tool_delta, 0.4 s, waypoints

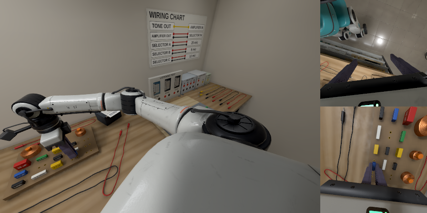R -390 444 270, 1 100 0, -60 0 80, 12. L -324 214 -298, 0 100 0, -43 0 -90, 128. Base. Head -64 35. Camera 1357, 0 57 82, 100 0 0

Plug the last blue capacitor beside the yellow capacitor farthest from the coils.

R504500509500500500488 L500499500 B500500500 E500500
